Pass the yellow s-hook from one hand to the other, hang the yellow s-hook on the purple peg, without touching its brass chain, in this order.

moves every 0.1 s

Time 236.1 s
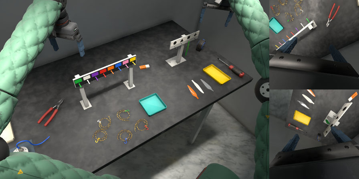C550 R593632466500600500404500528110e616626352 L429629405500600500404500528110e404618288

R501499497 L501498498
L501499499
L500499500501500501460
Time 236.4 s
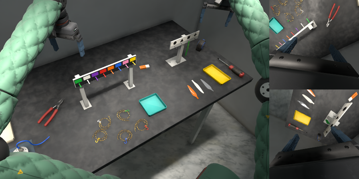C550 R593632466500600500404500528110e617626352 L429629405500600500404500528110e404618288

L497501503503501505460
L493504506505502509460
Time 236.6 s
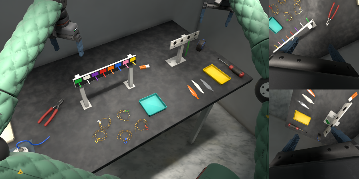C550 R593632466500600500404500528110e616626352 L428629406497600502404497529092e404617288

L488507511508505515460
L482508517511508521475e493507506
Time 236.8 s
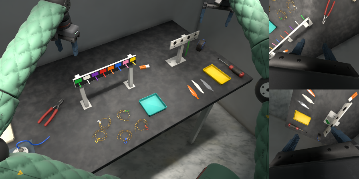C550 R593632466500600500404500528110e616626352 L425631408487599507406486531052e404617288

L478504522514512528500e488511508
L475498528516516534500
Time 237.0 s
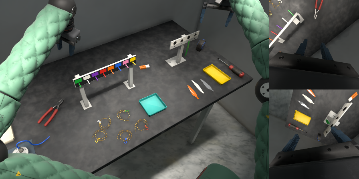C550 R593632466500600500404500529110e616626352 L421633413470594517413466536046e401620288

L479488530517521539500
L487478530517525542500
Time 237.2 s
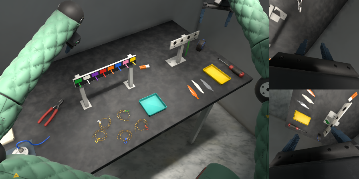C550 R593632466500600500404500528110e617626352 L416632419450581532431441542046e401620287

L497471529514528544500e489512499
R500499498 L507467527512529544500e484517502
